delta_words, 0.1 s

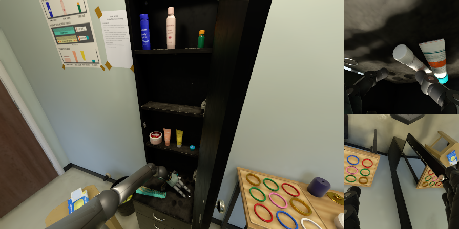R 297 191 51, -24 93 30, -97 -20 -16, 126, tips 0 -75 145, 23 74 147, 0 74 147, -23 74 147. L 53 819 562, 53 80 28, -51 4 86, 41, tips 0 31 145, 23 -99 132, 0 -28 147, -23 -103 129. Base. Head 17 25. Camera 846, 0 43 91, 100 0 0

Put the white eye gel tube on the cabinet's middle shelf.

R right 0 L left 5 down 2 near 16 tipaway 0 close 1t500499501i500497497m500501500r500500500 B500500500
